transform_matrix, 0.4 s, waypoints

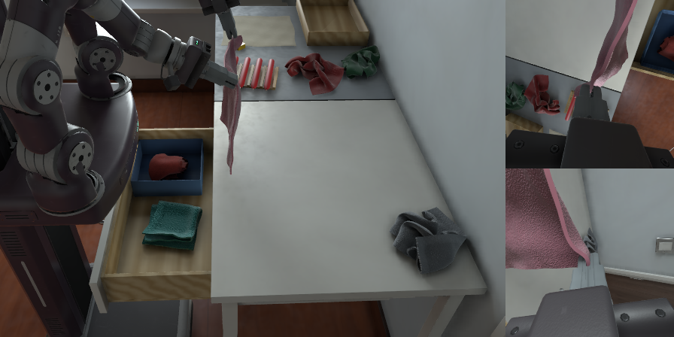R 381 64 446, 88 1 -48, 48 0 88, 3. L 385 295 449, 31 -1 -95, -95 0 -31, 3. Base. Camera 377 -855 1015, 5 74 -67, 100 -4 2
right matrix: -0.008 0.475 0.880 0.381 1.000 0.000 0.009 0.064 0.004 0.880 -0.475 0.446; gripper: 0.003
left matrix: -0.001 -0.951 0.308 0.385 -1.000 -0.001 -0.006 0.295 0.006 -0.308 -0.951 0.449; gripper: 0.003
base: 0.000 0.000 0.000

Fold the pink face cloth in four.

right matrix: -0.008 0.477 0.879 0.366 1.000 -0.005 0.012 0.063 0.010 0.879 -0.477 0.434; gripper: 0.000
left matrix: 0.010 -0.967 0.256 0.370 -1.000 -0.012 -0.006 0.295 0.009 -0.256 -0.967 0.440; gripper: 0.005
